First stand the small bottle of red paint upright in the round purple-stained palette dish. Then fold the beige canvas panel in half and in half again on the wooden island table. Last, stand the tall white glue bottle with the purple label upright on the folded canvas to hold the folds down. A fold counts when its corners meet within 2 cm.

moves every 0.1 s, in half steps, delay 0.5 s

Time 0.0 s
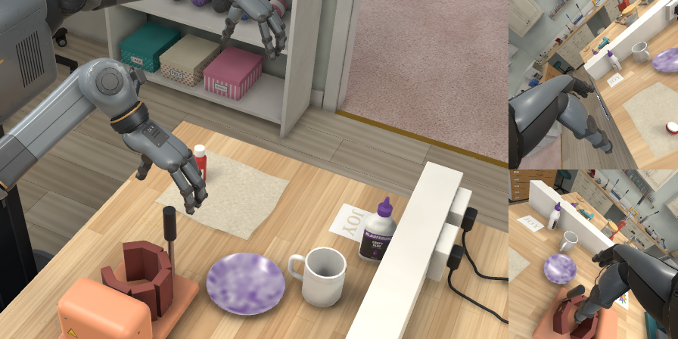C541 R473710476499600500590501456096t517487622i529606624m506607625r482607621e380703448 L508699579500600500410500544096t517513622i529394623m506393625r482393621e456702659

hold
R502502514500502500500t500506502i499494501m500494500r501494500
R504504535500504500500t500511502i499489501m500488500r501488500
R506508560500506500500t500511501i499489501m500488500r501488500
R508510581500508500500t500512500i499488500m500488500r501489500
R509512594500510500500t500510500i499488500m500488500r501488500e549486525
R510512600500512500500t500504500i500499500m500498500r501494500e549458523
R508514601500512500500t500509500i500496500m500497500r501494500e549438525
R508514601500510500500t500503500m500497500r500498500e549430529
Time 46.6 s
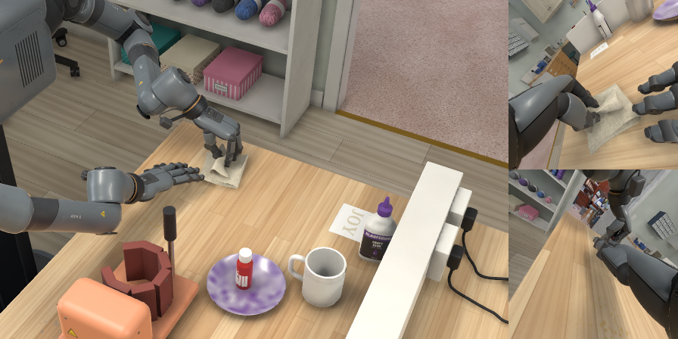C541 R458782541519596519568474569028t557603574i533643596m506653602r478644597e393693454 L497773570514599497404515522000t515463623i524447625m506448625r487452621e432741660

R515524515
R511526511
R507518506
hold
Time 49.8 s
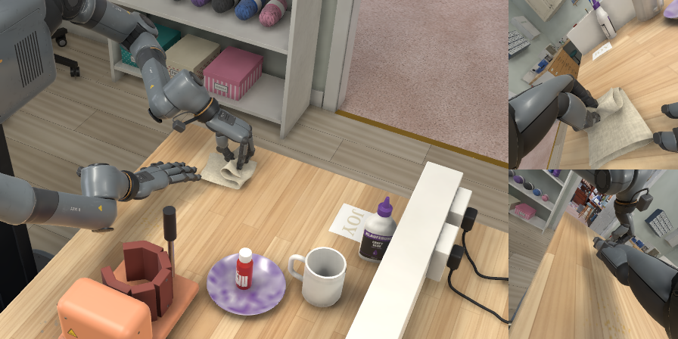C541 R463780536520596517572474565028t557603574i533643597m506653602r478644597e392692454 L504773568514599497403515520000t515463623i524448625m506448625r487452621e436742656

R573506515
R541510537
R500510537
R467508525
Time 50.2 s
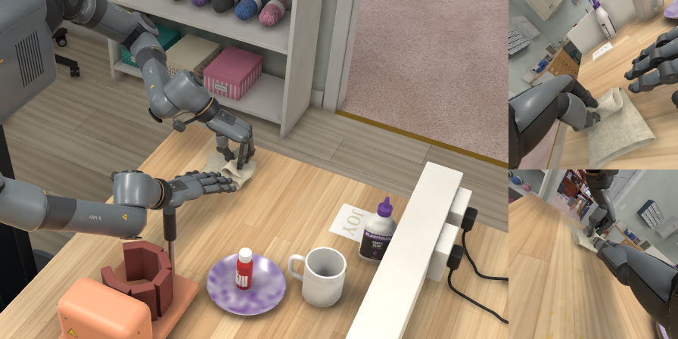C541 R483779529520597516576474560028t557603574i533643597m506653602r478644597e396698457 L504773568514599497403515520000t515463623i524448625m506448625r487452621e436742656

R464514513
R479524507
R498524501
R514518496
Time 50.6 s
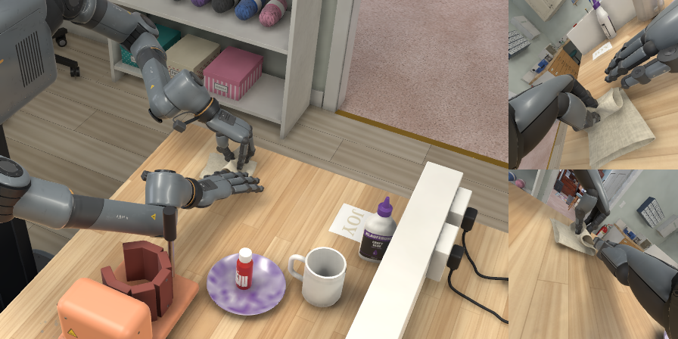C541 R493781535520597516576474559028t557603574i533643597m506653602r478644597e403702464 L504773568514599497403515520000t515463623i524448625m506448625r487452621e436742656

R516516496
R512518497i500499501
R507514497
R503510497499502503500i500496504
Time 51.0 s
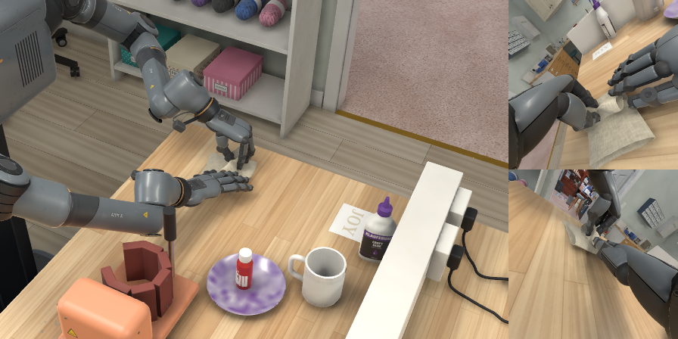C541 R488785537521596516576474559028t557603574i533643596m506653602r478644597e403702463 L504773568514599497403515520000t515463623i524448625m506448625r487452621e436742656

hold
Ri499494506
R501506497i499494507
Ri499493508 L500504500t504481493i499512495m500504497r500496501
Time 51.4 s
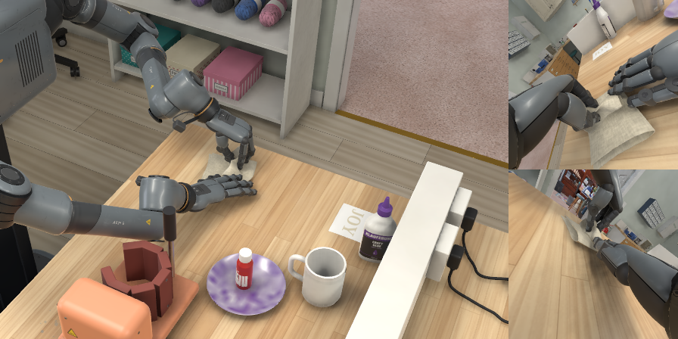C541 R490787536521596517576473560030t557603574i534646592m506653602r478644597e402708464 L504773568514599497403515520000t515463623i524447625m506448625r487452621e436742656

L501500502t502497498i500497499m500494499r499486501
Ri499493508 L501498502t502509500i501487500m500487499r498483500
Ri499493508 L500496500t501512501i501486500m500489499r499487500
Ri499493509 L500494500t501514501i501485499m500488500r499492499
Ri499493509 L500490500t500511501i501494499m500494501r500495500
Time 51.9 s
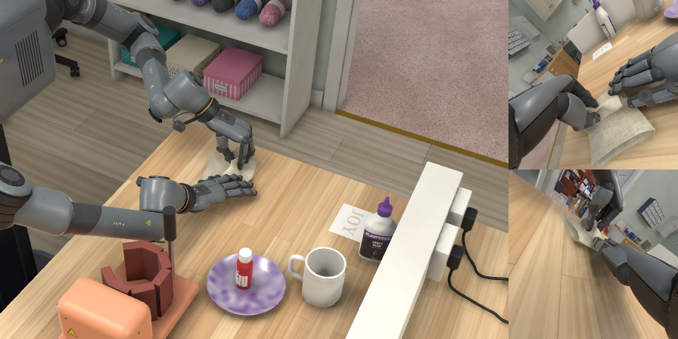C541 R490787536521596517576473559029t557603574i534645593m506653602r478644597e402708464 L504773568514599497403515520000t515463623i524447625m506448625r487452621e436742656

Ri499492509 L496478500500500506500
L489462500504500514500t499501500i500501500
Ri499494506 L484448503505502517500t500497500r500499500e529478497
Ri499494506 L482440503505502522500i500499500r500501500
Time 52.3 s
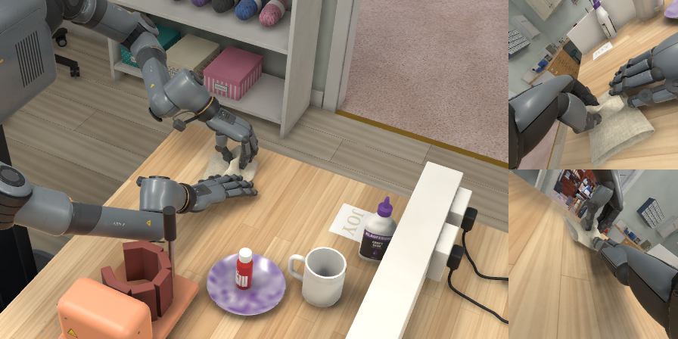C541 R491787536521596517576473559029t557603574i533644594m506653602r478644597e402708464 L504773568514599497403514520018t517471623i525435625m506437624r486436621e436741656

Ri499494505 L490442502506502526500t500494499i500501500m500502499r500504500
Ri499494505 L504450498507502527500t500498500m500501500r500499500
Ri499495505 L528470490508502529500r500498500
L550492485505502528500m500499500
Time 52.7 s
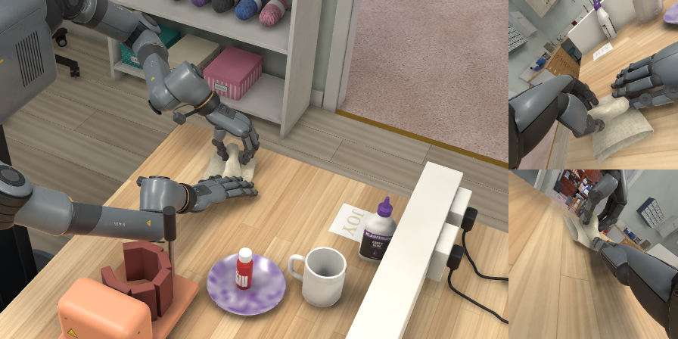C541 R491787536521596517576473559028t557603574i533642598m506653602r478644597e402707464 L502767568507600498402508520030t517478624i526431624m506432625r486432621e439739656

Ri499496504 L553504486505500522500
L539506490504500516500
Ri499496504 L520504496501500508500
hold
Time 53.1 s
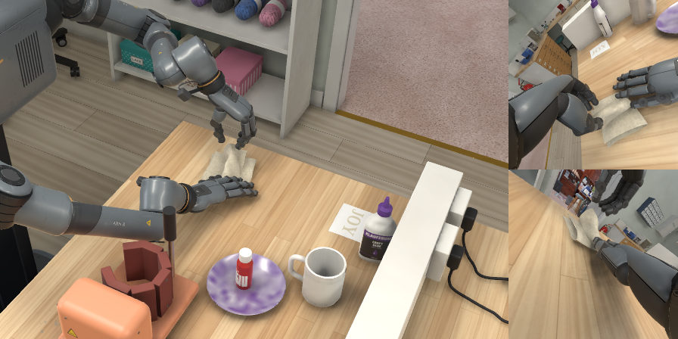C541 R491787536521596517576473559027t557603574i533641598m506653602r478644597e402707464 L501755569489599503403488522024t517474623i525432624m506433624r486434621e448735649

Ri500497504
L500500500
R499502498
R502488499
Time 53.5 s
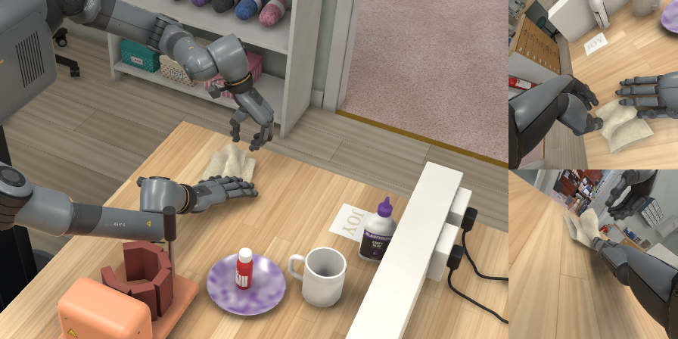C541 R491787536521596517576473559028t557603574i533642597m506653602r478644597e402707464 L510755566473596506406473521025t517474624i525432624m506432624r485432621e455733642

R506470500
R516464496
R524468494i500499501
R518482497i500502497
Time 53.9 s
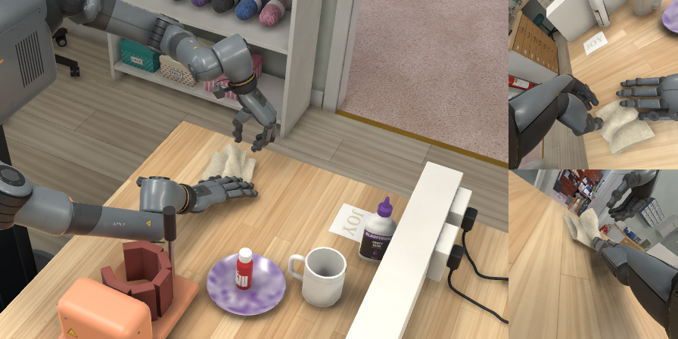C541 R491787536521596517576473559028t557603574i533642597m506653602r478644597e402707464 L510755566473596506406473521025t517474624i525432624m506432624r485432621e454733642

Ri500503496
R500498500i500503496
Ri500502498
hold
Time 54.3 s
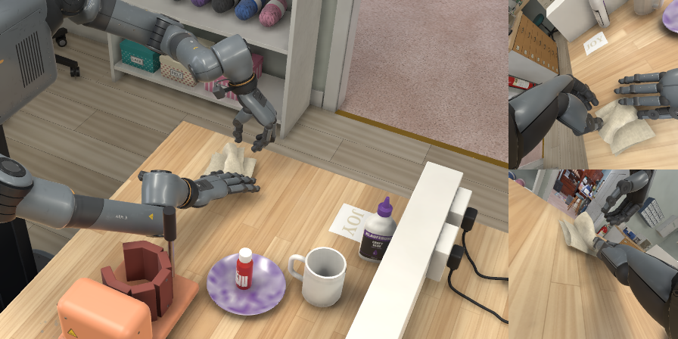C541 R493782535520597516576474559026t557603574i533639601m506653602r478644597e404701465 L510755566473596506406473521025t517474624i525432624m506432624r485432621e454733642

hold
hold
R489498483
R475498467e465508469
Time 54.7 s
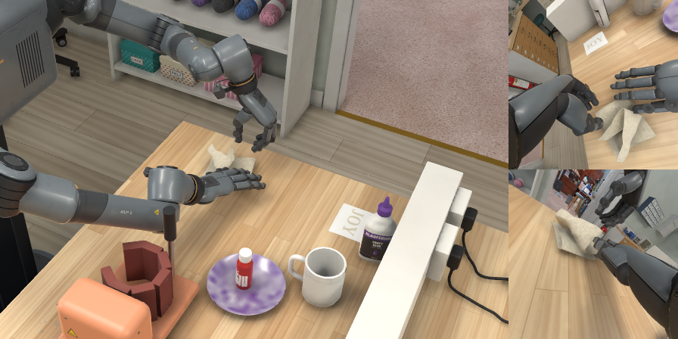C541 R495780535520597516577474559028t557603574i533642597m506653602r478644597e405701465 L510755566473596506406473521025t517474624i525432624m506432624r485432621e454733642

R455502465e459506463
R439506469e456494462
R444506480e463490470
R456506488e471490477
R475506491
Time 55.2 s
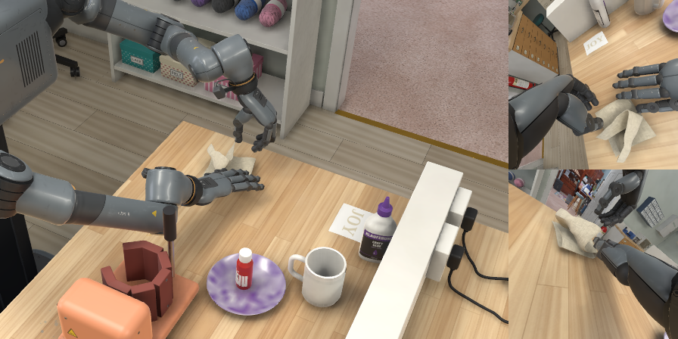C541 R492780532520597516576474559028t557603574i533643596m506653602r478644597e401701462 L510756566473596506406473521025t517474624i525432624m506432624r485432621e454733642

R493502494
hold
hold
R481502506 Lt500503500i500497500m500497500r500497500
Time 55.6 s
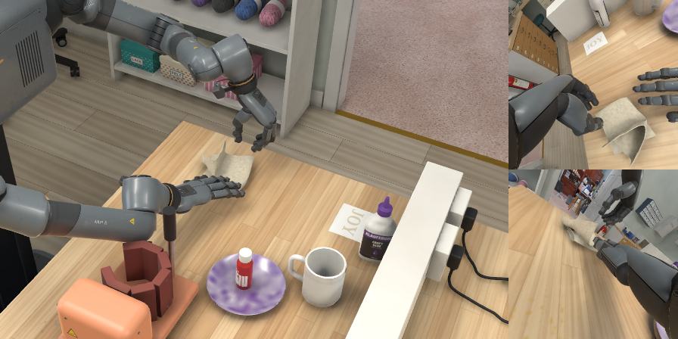C541 R481781527521597516576474559028t557603574i533643596m506653602r478644597e393700455 L510755567473596506406473521025t517474624i525432624m506432624r485432621e454733642

R457502516 Lt500509500i501491500m500492500r499492500
R430500529 Lt500514500i501486500m500486500r499487500
R421500540 L497498503t500514500i501487500m500487500r499489500
R441506551e531454522 L491500504500500494500t500509500r499492500
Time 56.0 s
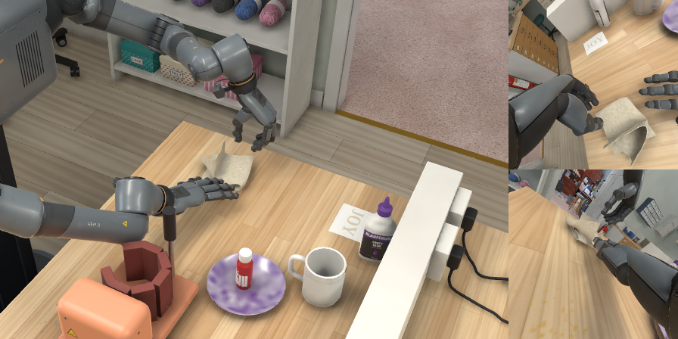C541 R480781527520597516577474559028t557603574i533643596m506653602r478644597e393699455 L510755567473596506406473521025t517474624i525432624m506432624r485432621e454733642

R470512554e545474535 L483502505498500486500
R494518548e543496534 L473504507494500476500
R508522536e534512529 L465504510492500471500r500499500
R511524521e524518520 L459506511491498469500
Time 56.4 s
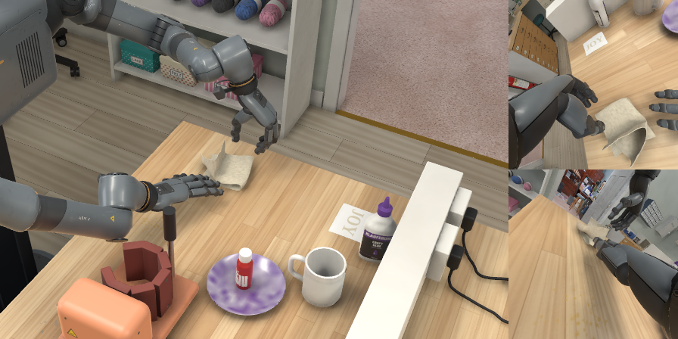C541 R467781532521597516577474559028t557603574i533643596m506653602r478644597e393690454 L510755566473596506406473521050t517486624i527420624m506419624r484420621e454733642

R508526510e514524513 L458512509493498468500
R506516504 L461522506493500468500
L463534505494500470500
L471538503494500474500
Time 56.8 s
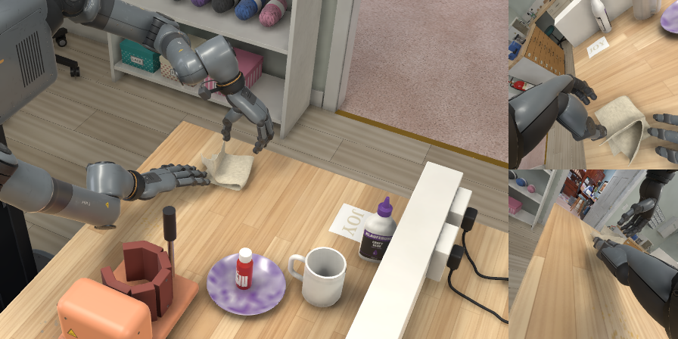C541 R464785542520597516577474559028t557603574i533643596m506653602r478644597e402688461 L505756568489599503403489522057t517490624i527417624m506416624r484416621e448735649

L480538504494500474500
Rm500498502 L486534504494500474500
L490530502494500476500
Rm500498503 L494526500497500482500
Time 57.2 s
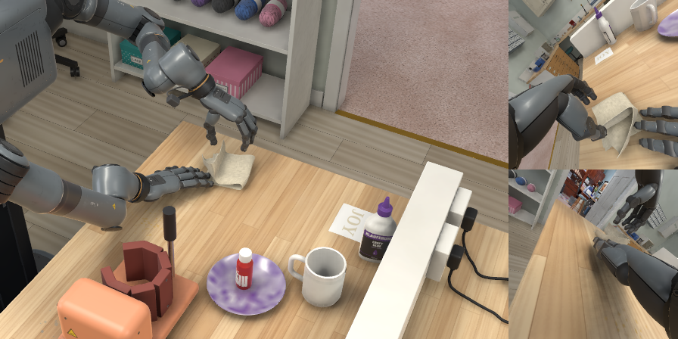C541 R465788544521597516576474559029t557603574i533643596m506654600r478644597e404691463 L497761569513599497403513521058t517491624i527417624m506416624r484416621e437738659

Rm500498503 L496524502497500488500
Rm500497503
L500506500499500498500
Rm500497503 Le505496502
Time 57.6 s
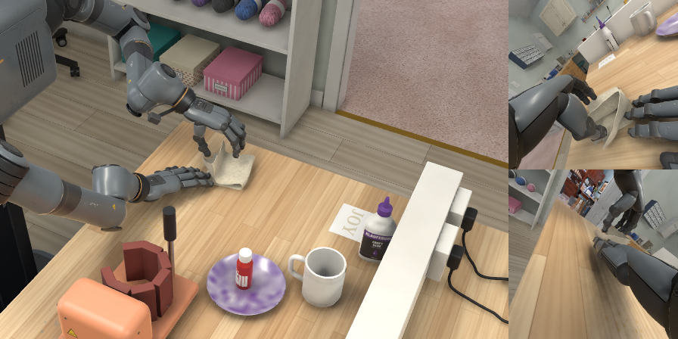C541 R465788544521596516576474559029t557603574i533643596m506654600r478644597e403691463 L494768569531595493408532521058t517491624i527417624m506416624r484416621e427741663

Rm500497503 L500500500
Rm500497504
L498500501
Rm500496504 L487500501
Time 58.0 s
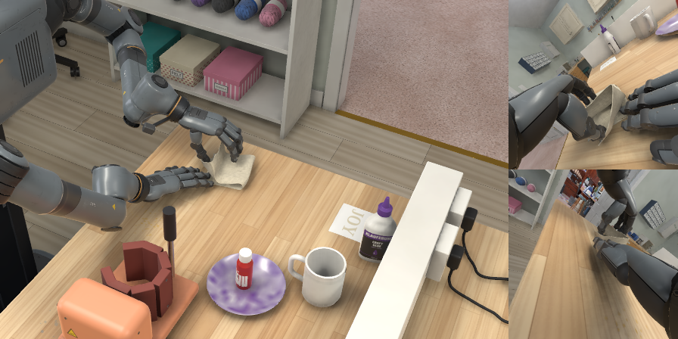C541 R465788544521596516576474559029t557603574i533643596m506654600r478644597e403691463 L494771569537593492410538520058t517491624i527417624m506416624r484416621e424742664

Rm500496504 L479502502
Rm500496504 L486504504500504500500
L502506506500508500500
L514506507500512500500
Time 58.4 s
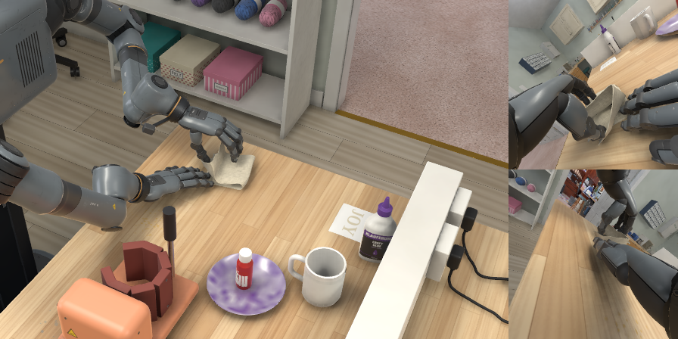C541 R465788544521596516576474559029t557603574i533643596m506654600r478644597e403691463 L494771569537593492410538520057t517490624i527417624m506416624r484416621e425741664

Rm500496504 L522504510500514500500
Rm500496505 L524502510500514500500t499502500
R500502500 L521502509500512500500
L513502505
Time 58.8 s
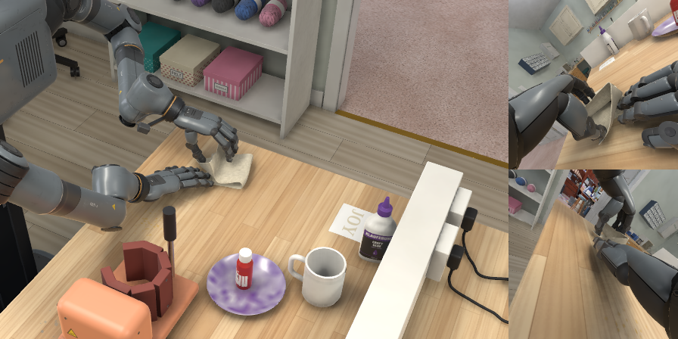C541 R465788544521596516576474559028t557603574i533643596m506653601r478644597e403691463 L491771570536593491410538523057t517490624i527417624m506416624r484416621e423740666

hold
hold
hold
R500492506498502501500
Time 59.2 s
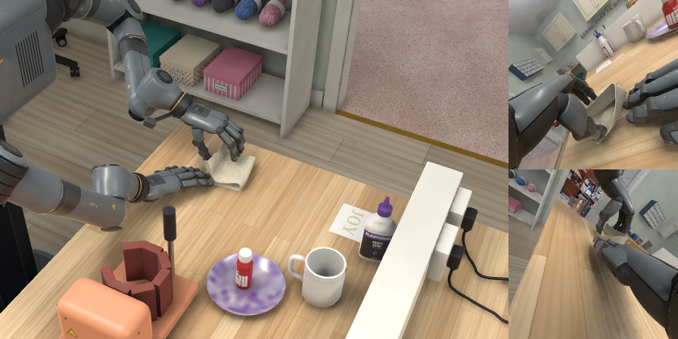C541 R465788544521596516576474559028t557603574i533643596m506653601r478644597e403691463 L495771572535593487413537532057t517490624i527417624m506416624r484416621e425735670

R502484514498506501500
R503488527501512502500 Lt499501500
R502496536501514502500m500501499
R501498539500516500500m500503497
R502502536498516501500m500503496e536482550 L500500500500502500500
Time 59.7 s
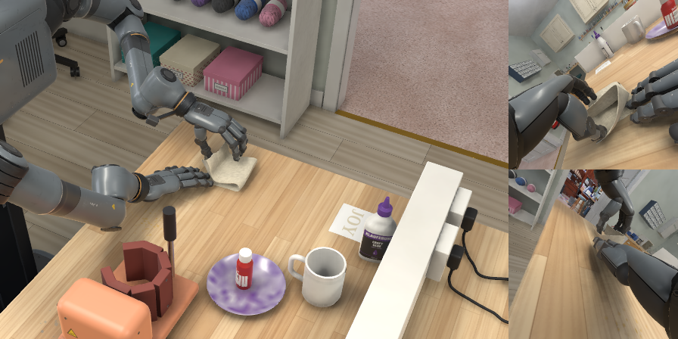C541 R465787544521596516577474559028t557603574i533643596m506652603r478644597e404690463 L496771572535593487413537532058t517491624i527417624m506416624r484416621e425734670

R502512525498510501500e526494537 L502494499
R500518511 L503488497500504500500
R499514503 L504488490500512500500t501500500
L507492482500518500500
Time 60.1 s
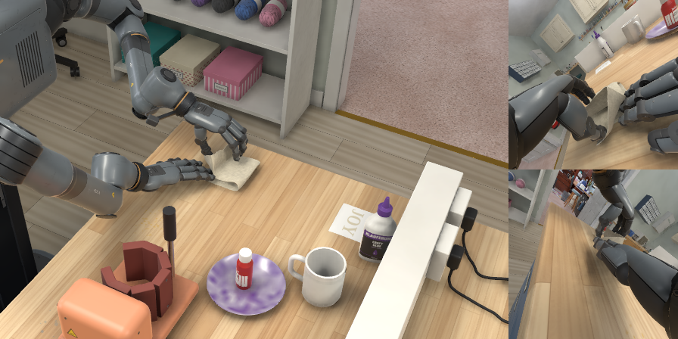C541 R465786551522597514582474550027t557603574i533643596m506651604r478644597e410686471 L496771572535593487413537532058t517491624i527417624m506416624r484416621e425734670

R498504501500500500500m500498503 L513498479500524500500t501499500
L515500479501528502500
Rm500497504 L512502482501524502500e525470503
L509502485500518500500
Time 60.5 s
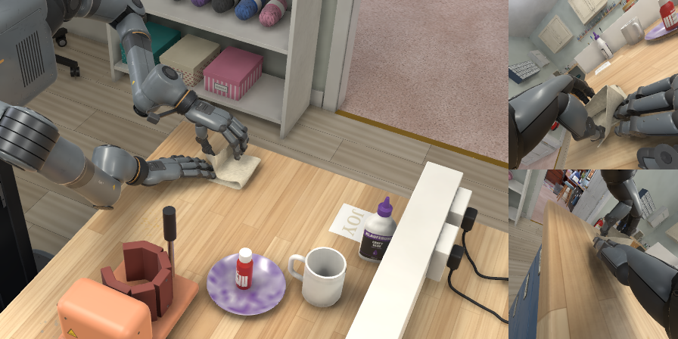C541 R466788554523597513585474546029t557603574i533643596m506654599r478644597e414686476 L496769571534593486414537536058t516491624i527417624m506416624r484416621e426732671

Rm500496504 L505506491500510500500
R500502500m500496505 L502512495
hold
Rm500496505r500499501
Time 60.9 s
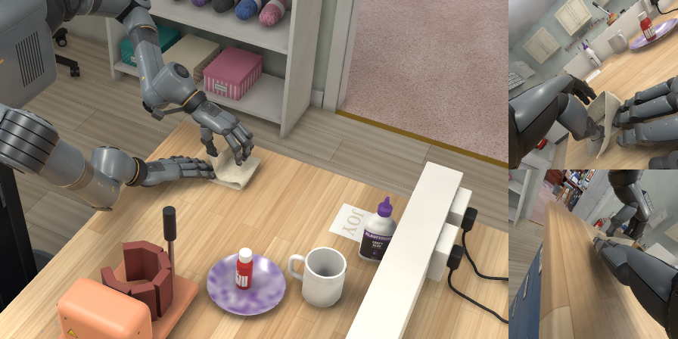C541 R466788554523596513585473546029t557603574i533643596m506655599r478645596e414687476 L499769566530593480422536551058t517491624i527417624m506416624r484416621e431727671

Rr500500501
Rm500495505
hold
Rr500500499 L507502501500502500500
